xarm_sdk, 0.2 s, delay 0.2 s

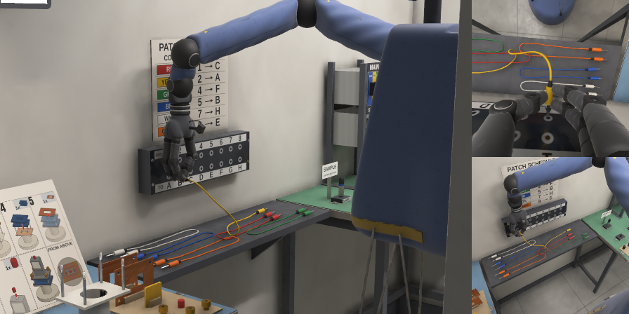R 799 33 1033, 0 1 -100, -1 100 1, 4, tips 0 -16 176, 15 11 178, -15 11 178. Base. Camera -635 1636 1481, 60 -78 -18, -79 -61 0
arm.set_servo_cartesian([798.9, 32.9, 1032.5, 179.5, -0.2, -179.2])
arm.set_gripper_position(25)
arm.move_thumb(0.0, -15.7, 175.9)
arm.move_index(15.2, 11.5, 177.7)
arm.move_middle(-15.2, 11.0, 177.7)
base.move(0.0, 0.0, 0.0)

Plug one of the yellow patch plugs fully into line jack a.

arm.set_servo_cartesian([809.0, 33.5, 1032.3, 179.5, -0.2, -179.2])
arm.set_gripper_position(0)
arm.move_thumb(0.0, 14.3, 159.9)
arm.move_index(15.2, -12.0, 165.9)
arm.move_middle(-15.2, -12.9, 165.7)
